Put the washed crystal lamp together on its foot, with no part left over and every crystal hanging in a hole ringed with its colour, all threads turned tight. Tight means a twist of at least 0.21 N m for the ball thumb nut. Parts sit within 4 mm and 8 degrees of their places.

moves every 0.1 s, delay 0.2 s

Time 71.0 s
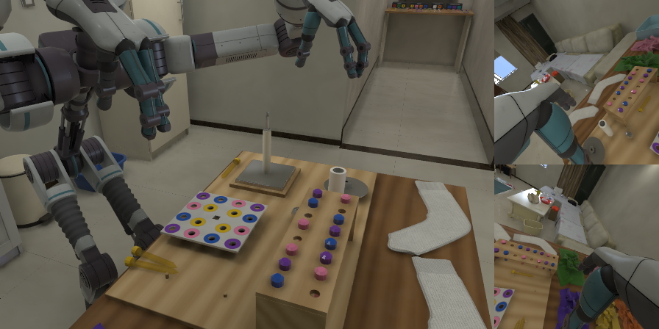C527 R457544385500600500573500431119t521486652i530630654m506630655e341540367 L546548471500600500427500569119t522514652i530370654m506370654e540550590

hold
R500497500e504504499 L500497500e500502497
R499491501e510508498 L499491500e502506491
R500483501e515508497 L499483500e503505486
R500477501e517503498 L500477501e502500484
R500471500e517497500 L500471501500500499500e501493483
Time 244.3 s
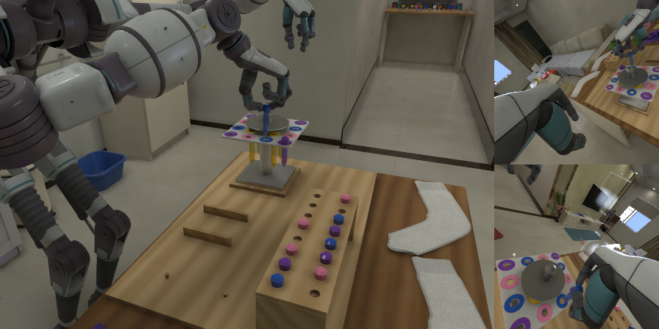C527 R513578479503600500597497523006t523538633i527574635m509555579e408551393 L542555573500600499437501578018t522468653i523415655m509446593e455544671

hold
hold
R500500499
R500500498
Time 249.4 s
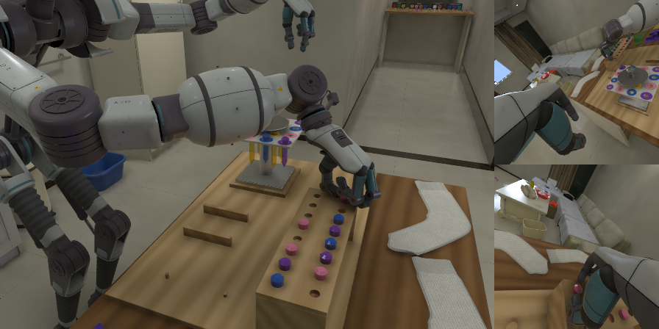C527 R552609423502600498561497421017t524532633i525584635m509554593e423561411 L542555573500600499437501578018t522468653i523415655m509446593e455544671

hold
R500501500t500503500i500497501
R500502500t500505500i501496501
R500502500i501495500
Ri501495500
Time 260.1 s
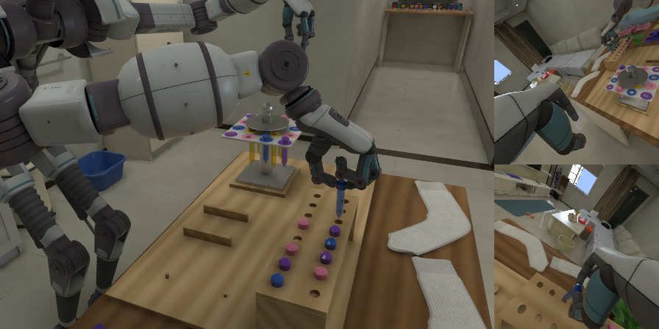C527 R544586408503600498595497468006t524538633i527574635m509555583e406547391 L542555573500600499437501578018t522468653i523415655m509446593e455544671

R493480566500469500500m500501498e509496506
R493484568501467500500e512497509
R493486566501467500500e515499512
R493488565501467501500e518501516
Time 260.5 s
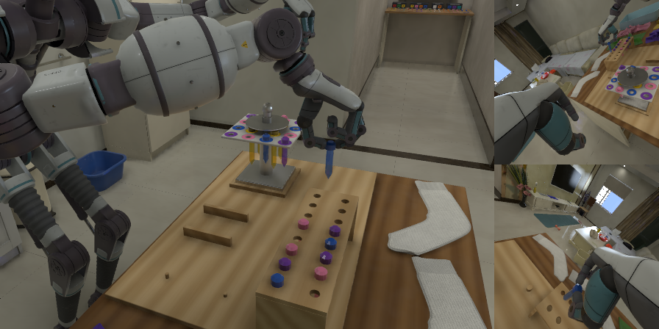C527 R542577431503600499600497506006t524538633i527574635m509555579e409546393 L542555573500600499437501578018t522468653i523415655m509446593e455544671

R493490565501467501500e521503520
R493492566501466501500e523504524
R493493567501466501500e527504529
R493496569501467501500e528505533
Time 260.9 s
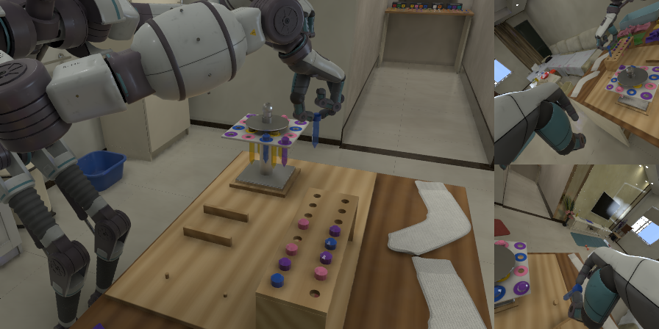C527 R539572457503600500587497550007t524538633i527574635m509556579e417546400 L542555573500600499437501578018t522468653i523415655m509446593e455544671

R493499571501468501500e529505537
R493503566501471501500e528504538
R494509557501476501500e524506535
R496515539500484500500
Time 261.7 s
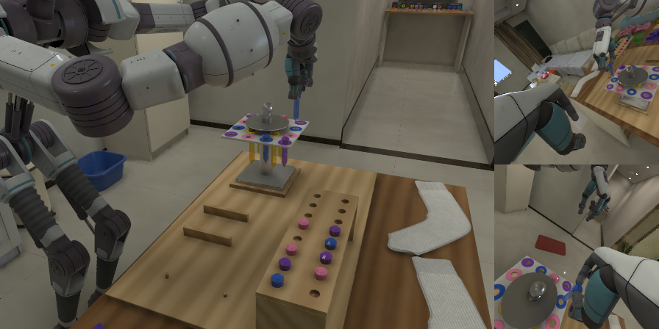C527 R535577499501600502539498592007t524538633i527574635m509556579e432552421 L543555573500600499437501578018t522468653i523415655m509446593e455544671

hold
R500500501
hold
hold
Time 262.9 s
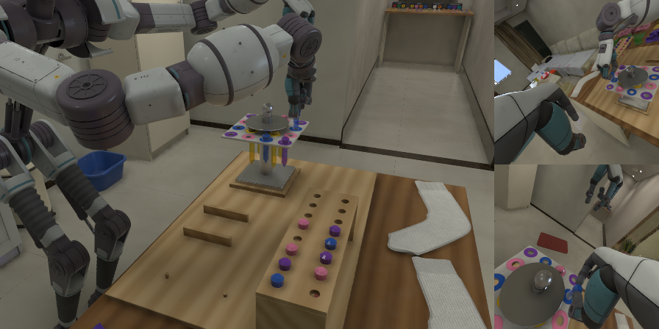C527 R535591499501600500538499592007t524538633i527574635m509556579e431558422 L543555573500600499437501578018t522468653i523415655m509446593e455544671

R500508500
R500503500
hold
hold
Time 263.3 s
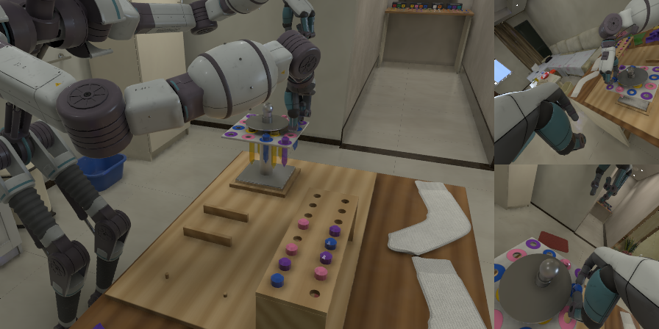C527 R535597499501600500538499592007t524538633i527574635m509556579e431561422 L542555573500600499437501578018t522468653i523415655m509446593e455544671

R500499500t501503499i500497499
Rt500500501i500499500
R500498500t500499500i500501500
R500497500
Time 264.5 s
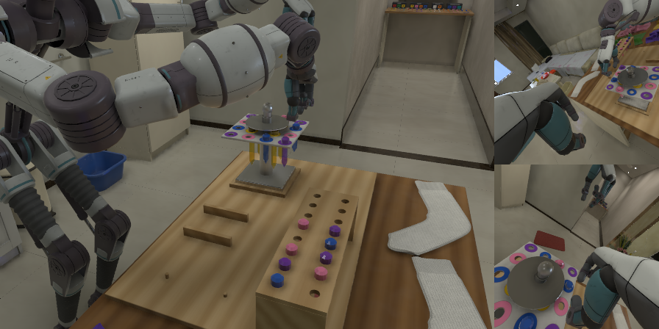C527 R534586486502600500547499588018t524530633i526584635m509554587e426555413 L543555574500600499437501578018t522468653i523415655m509446593e455544671

R495504433500515500500e470502467
R495506434500515500500m500500502e471502470
R495507435500516500500e470502472
R495509434500517500500e471502474
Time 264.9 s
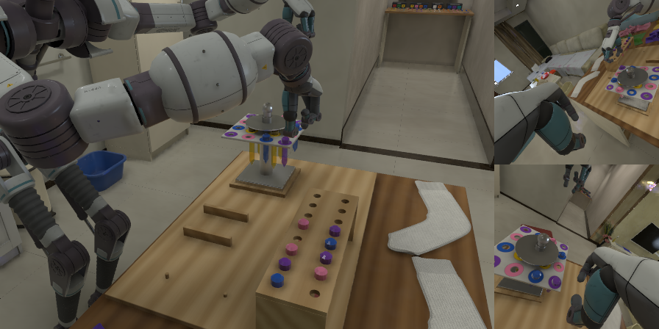C527 R532587459502600501564498577017t524532633i526584635m509555592e414556400 L542555573500600499437501578018t522468653i523415655m509446593e455544671

R495510434500516500500e473502477
R495513434500516500500e473502479
R495514434500516500500e474503481
R495516436500515500500e476503484
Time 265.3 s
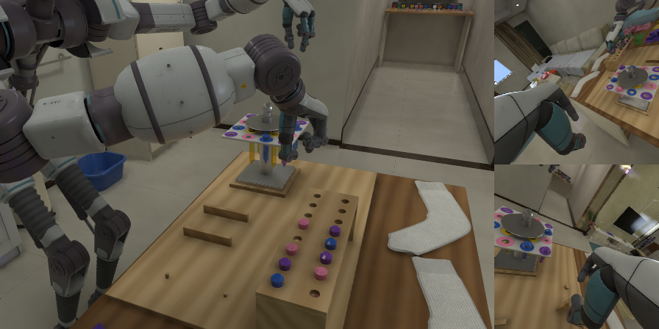C527 R530591432502600501580498560017t524532633i526584635m509554593e402557390 L542555573500600499437501578018t522468653i523415655m509446593e455544671

R495519438500513500500e479505487
R496521444500512499500e482505489
R497526459500509500500
R498528476499506500500
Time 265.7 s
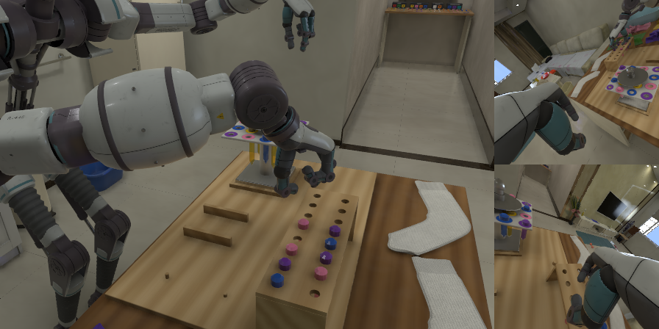C527 R528598407502600501590497544017t524532633i526584635m509554593e394559385 L542555573500600499437501578018t522468653i523415655m509446593e455544671

R499525491
R500519498
R500511501
hold
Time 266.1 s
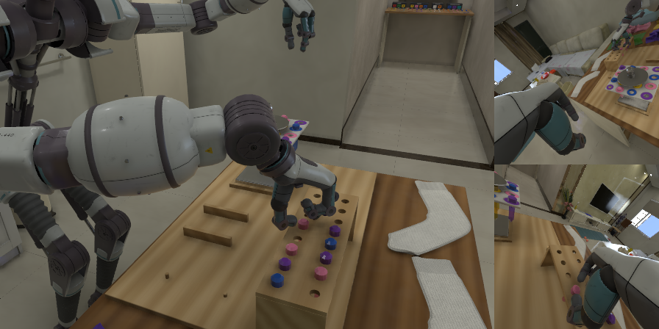C527 R527608401502600501592498539017t524532633i526584635m509554593e391563384 L543555573500600499437501578018t522468653i523415655m509446593e455544671

hold
Rt500501500i500499500
Rt500505500i500496500
hold
Ri500496500
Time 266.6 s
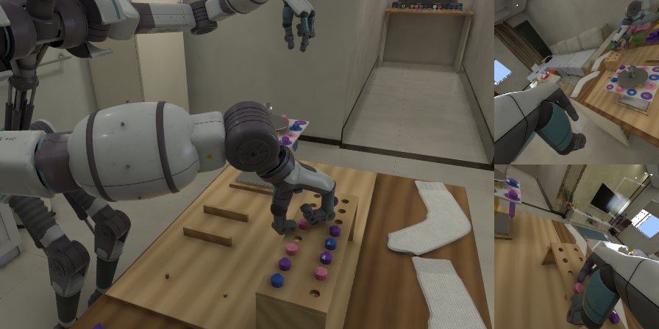C527 R527609401502600501592498539015t524533633i526583635m509554593e391564384 L542555573500600499437501578018t522468653i523415655m509446593e455544671

Ri500496500
Rt500501500i500496500
Rt500501500i500496500
Rt500502500i500496500
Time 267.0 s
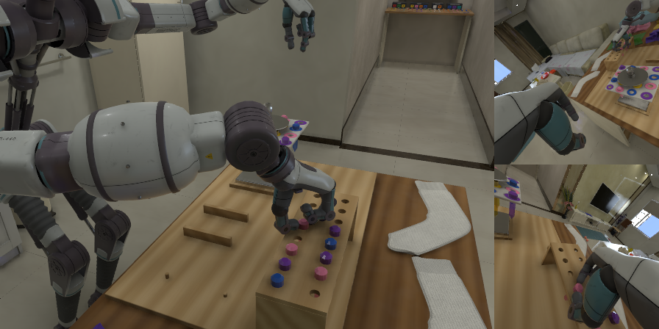C527 R527609401502600500592498539009t524537633i526578635m509554593e391564384 L542555573500600499437501578018t522468653i523415655m509446593e455544671

Rt500499500i500499500
Rt500502499i500498499m500500498
Rt501505498i501496498m500499496
Ri501495497
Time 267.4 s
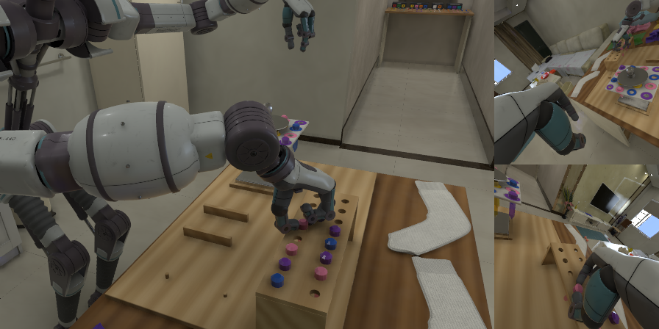C527 R527609401502600500592498539008t524537633i526576635m509554592e391564384 L542555573500600499437501578018t522468653i523415655m509446593e455544671

R500499500t501507498i501493498m500500496
R500491500m500500496
R500480500m500500496
R500464500i501494497m500500496
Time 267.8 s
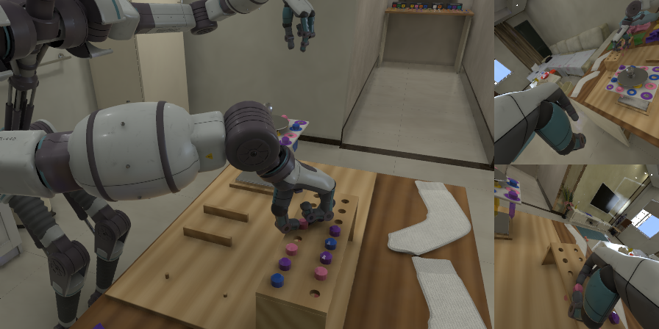C527 R527608401502600501592498539005t524539633i527575635m509554587e391563384 L542555573500600499437501578018t522468653i523415655m509446593e455544671

R500453501m500500496e502477496
R499452505
R497459512m500500497
R493470529501499500500
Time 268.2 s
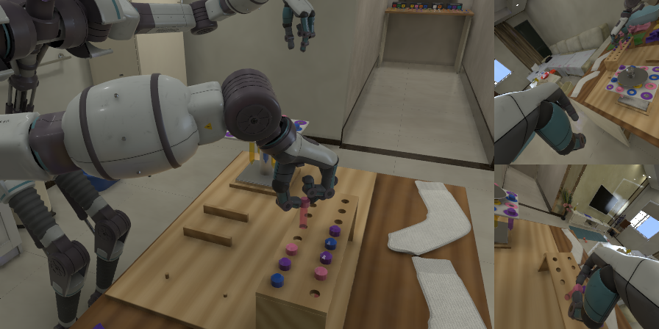C527 R527594401503600500592497539005t524538633i527574635m509554583e392558383 L542555573500600499437501578018t522468653i523415655m509446593e455544671

R489475546m500501498
R486480558500498500500e499493498
R484482562500497500500e500493499
R484485563m500501499e505495502
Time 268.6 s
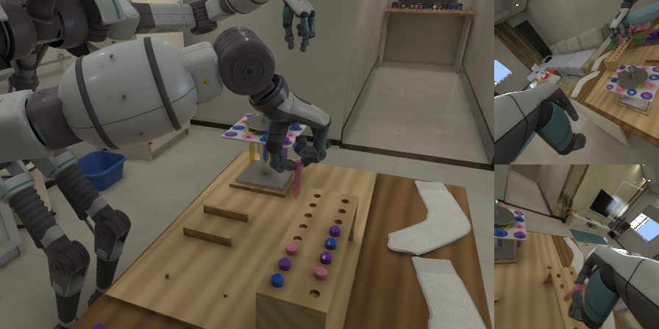C527 R523581418503600501591497540006t524539633i527574635m509555580e392552382 L542555573500600499437501578018t522468653i523415655m509446593e455544671

R484488564501497501500e507498504
R485489564501497501500e511497506
R484490564500497500500e512497507
R484491564500497500500e515497509
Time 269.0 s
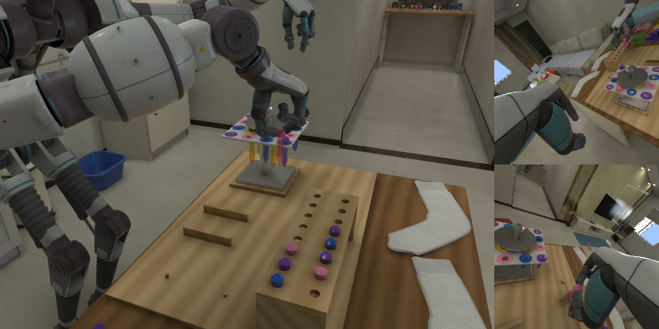C527 R517575443503600501590497544006t524539633i527574635m509556579e394551383 L542555573500600499437501578018t522468653i523415655m509446593e455544671

R484492564501497500500e517497511
R484493565501497501500
R484493565501497500500
R484495565500497500500
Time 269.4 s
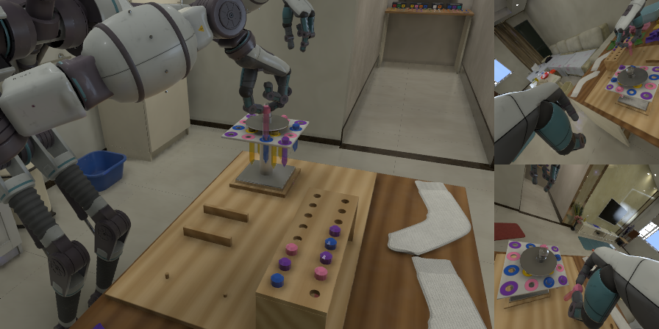C527 R511572469503600501588497547006t524539633i527574635m509556579e401549387 L542555573500600499437501578018t522468653i523415655m509446593e455544671

R484497564500497500500e525497520
R484499564e527496523
R484502562501498500500e526499524
R486508553501498500500e522505522
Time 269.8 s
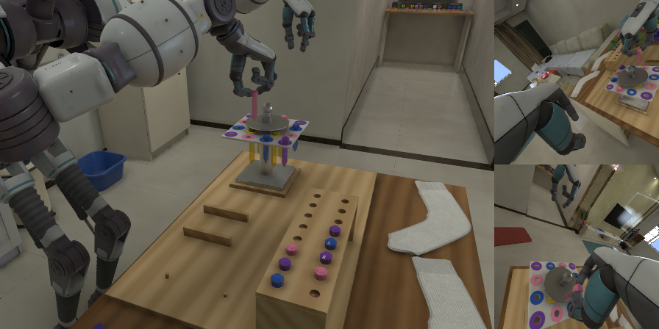C527 R504571495503600501587497550006t524539633i527574635m509556579e411548395 L542555573500600499437501578018t522468653i523415655m509446593e455544671

R490512541501498500500e517507518
R494516523
R498516509
R500510500
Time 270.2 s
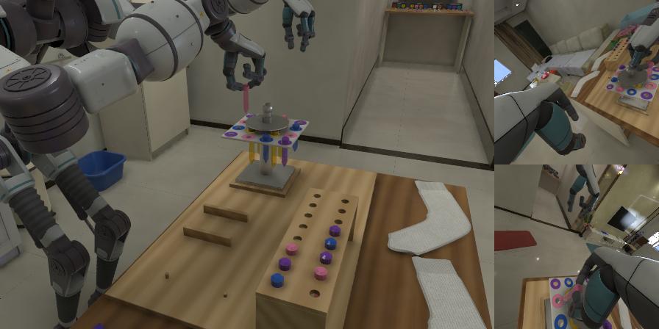C527 R500575512503600501585497552006t524539633i527574635m509556579e419550403 L542555573500600499437501578018t522468653i523415655m509446593e455545671

hold
R500500499
hold
hold
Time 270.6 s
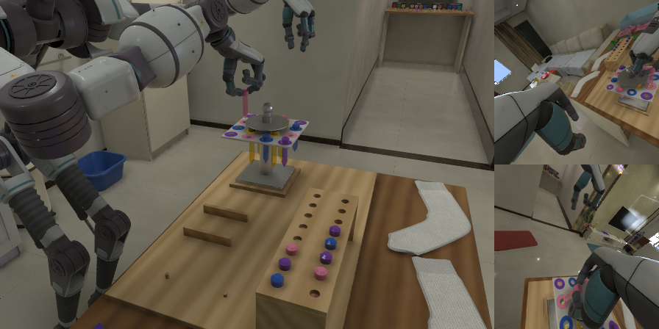C527 R500578512503600502585497552006t524539633i527574635m509556579e418552403 L542555573500600499437501578018t522468653i523415655m509446593e455545671

R500506500
R500514500
R500524500
R500530500
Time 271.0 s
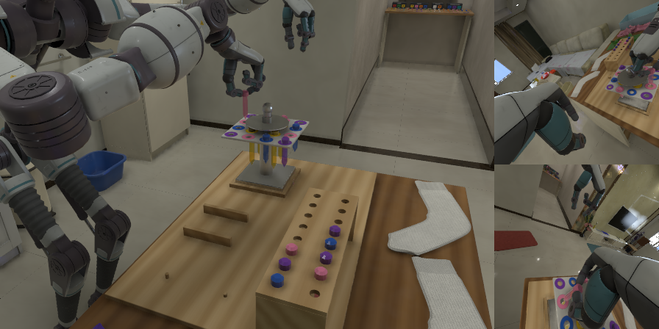C527 R500580513503600502585497552006t524539633i527574635m509556579e418554403 L542555573500600499437501578018t522468653i523415655m509446593e455545671

R500533500e494516499
R500532500
R500524500
R499518500
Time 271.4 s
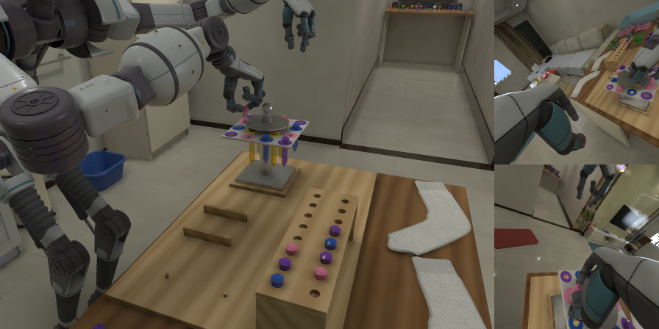C527 R500592512503600502585497552006t524539633i527574635m509556579e416560403 L543555573500600499437501578018t522468653i523415655m509446593e455544671

R500508500
R500503500
hold
hold
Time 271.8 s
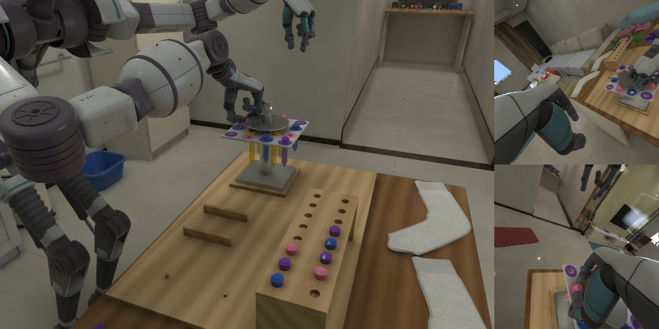C527 R500597512503600502585497552006t524539633i527574635m509556579e415563403 L542555573500600499437501578018t522468653i523415655m509446593e455544671

R500499500t500503499i500497499
Rt499500500i500499500
R500498500t500499500i500501500
R500497500
R500490500t501499500i500501500
R500481499i500501500
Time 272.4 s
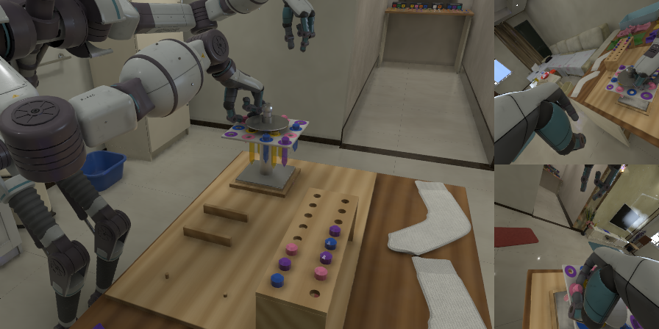C527 R500596512503600502585497552008t524537633i526576635m509556579e415563403 L542555573500600499437501578018t522468653i523415655m509446593e455544671

R502465495500503500500t500494501i499505499m500500501
R505453487499506500500t500492500i499510499m500499506e504471495
R511453470500509500500t500495500i499507500m500500507e497469489
R517462454500511500500t500500499m500500507
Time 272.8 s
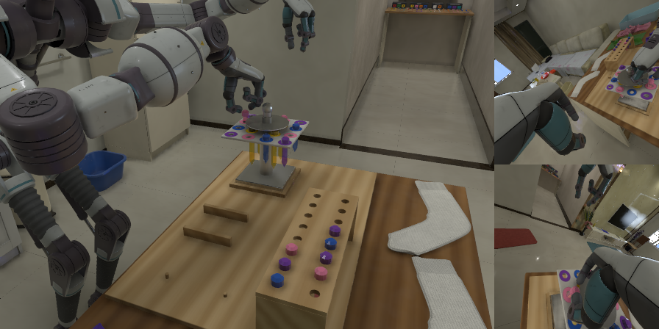C527 R501587511503600502587496550013t524534634i526579635m509556579e416559402 L543555573500600499437501578018t522468653i523415655m509446593e455544671

R520477441500513501500m500500507
R522487437500513500500t500502500m500499506
R523497434500514500500m500499505e479495481
R523503435499514500500e480498483
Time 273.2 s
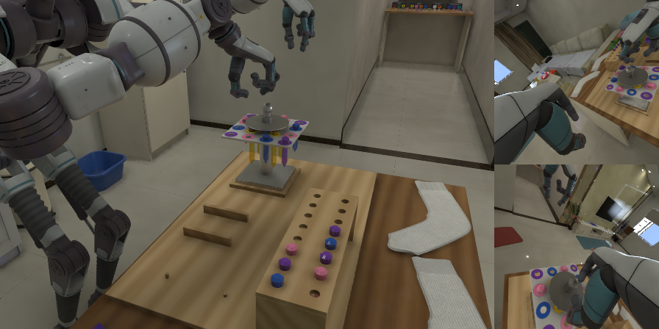C527 R507573492503600501593497536018t524531633i525585635m509555589e413549397 L542555573500600499437501578018t522468653i523415655m509446593e455544671

R523507436499514500500e482499485
R523510436499515500500e485501488
R523513435499515500500e485502489
R523514436499515499500e488504492
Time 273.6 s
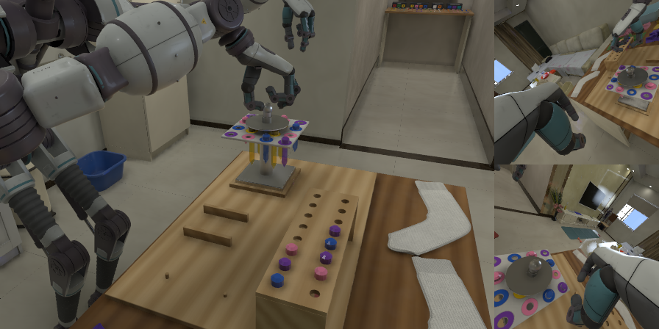C527 R517575463503600500599497514017t524532633i525585635m509554592e403549389 L542555573500600499437501578018t522468653i523415655m509446593e455544671

R522518437500515499500e490505494
R522519438500515499500
R522520438499514500500
R522523439499514500500
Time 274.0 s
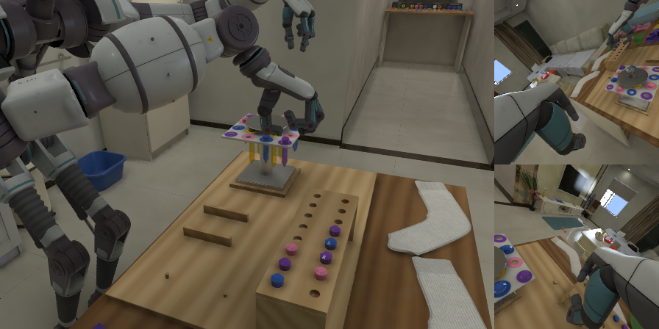C527 R526581437503600500600497494017t524532633i525585635m509554592e399550386 L542555573500600499437501578018t522468653i523415655m509446593e455544671

R522524440499514499500e500506501
R522526441499513499500e502506502
R521528442499512499500e504507504
R519532447499511500500e505509506
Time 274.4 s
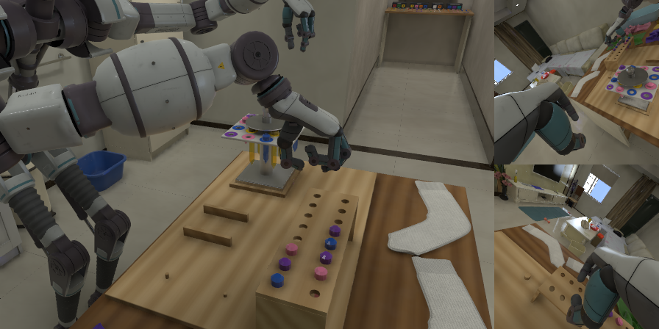C527 R535590413502600500597498475017t524532633i525585635m509554592e399553386 L543555573500600499437501578018t522468653i523415655m509446593e455544671

R514533460499509499500
R509534476499506499500
R505528490
R502520498
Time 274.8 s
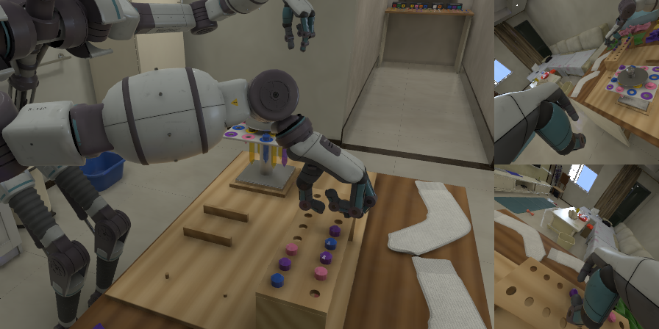C527 R540603396502600500593498463017t524532633i525585635m509554592e401557389 L543555573500600499437501578018t522468653i523415655m509446593e455544671

R500512501
R500505501499500500500
hold
R500500501
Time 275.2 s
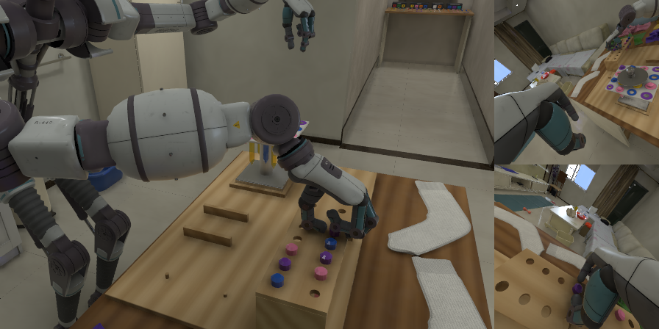C527 R541609395503600499593497462017t524532633i525584635m509554592e401560390 L542555573500600499437501578018t522468653i523415655m509446593e455544671

hold
Rt500503500i500496500
Rt500504500i501495500
Rt500504500i501495500
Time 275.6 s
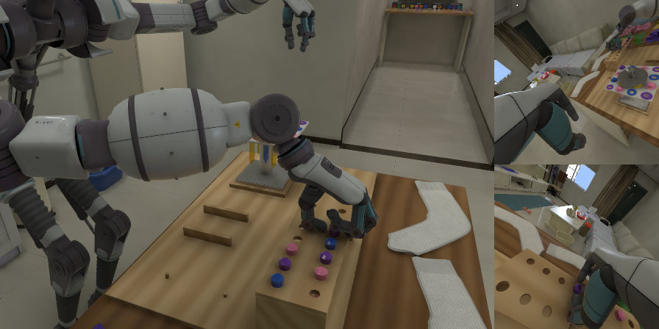C527 R541609395502600498593497462016t524533633i525584635m509554592e401560390 L542555573500600499437501578018t522468653i523415655m509446593e455544671

Rt500503500i501495500
Ri500495500
Rt500502500i500495500
Rt500502500i501495500
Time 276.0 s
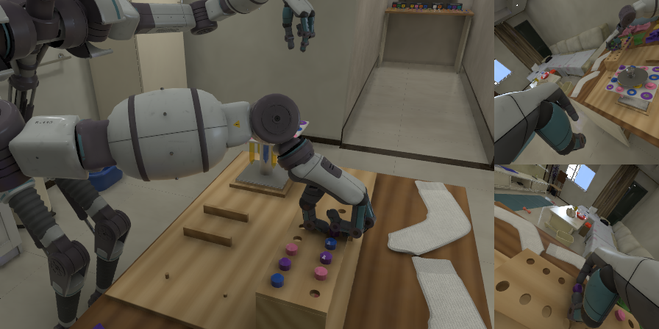C527 R541609395502600498593497462008t524537634i526577635m509554592e401560390 L542555573500600499437501578018t522468653i523415655m509446593e455544671

Rt500500499i500499499
Rt500502498i500497498m500500497
Rt501505497i501495497m500499496
R500495500
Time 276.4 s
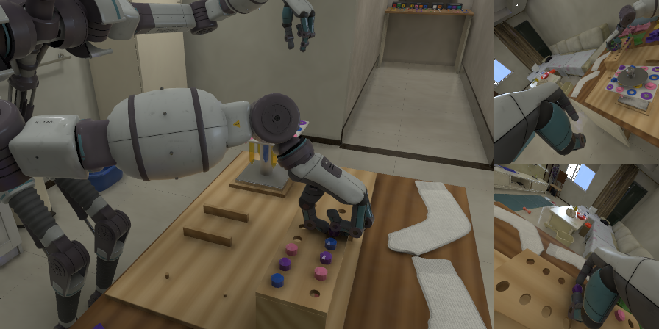C527 R541609395502600498593497462007t524537633i527575635m509554592e401560390 L542555573500600499437501578018t522468653i523415655m509446593e455544671

R500486500t500507498i501493498m500500496
R500470500t500507498m500500496e501484497
R500455500m500500496e503477497
R498449503500498500500t501507498m500500496e502476496
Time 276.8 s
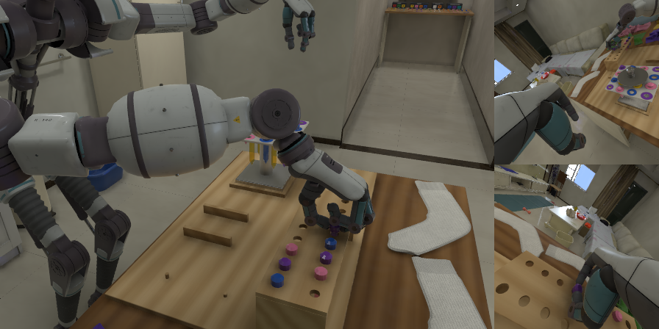C527 R541604395502600498593497462005t524538633i527574635m509554587e401558389 L543555573500600499437501578018t522468653i523415655m509446593e455544671

R495455509500495500500m500500496e499481495
R488466522500490500500e493487492
R480471538500483500500i501493497m500501497
R472476552501477501500
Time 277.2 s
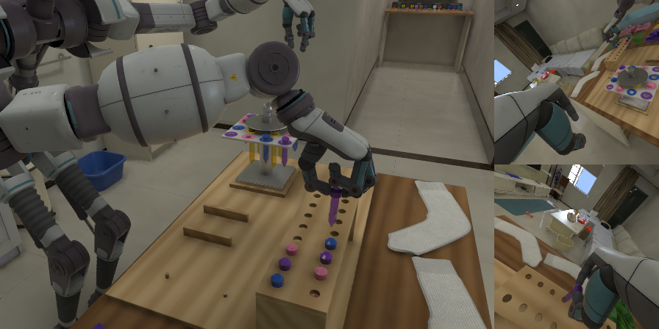C527 R539586399503600498595497469005t524538633i527574635m509553582e400550387 L542555573500600499437501578018t522468653i523415655m509446593e455544671

R468480558501473501500
R468485560501471501500m500502498e487499492
R468487560501470500500e490499494
R468488561501470501500e495501497
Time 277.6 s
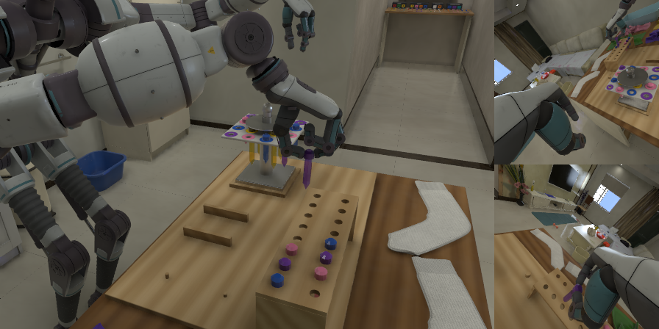C527 R528578418503600499600497498006t524538633i527574635m509555580e396549384 L542555573500600499437501578018t522468653i523415655m509446593e455544671

R468490561501469501500e499504500
R468492561501468501500e503504502
R467492561502468501500e507504505
R467494562502469502500e511506508
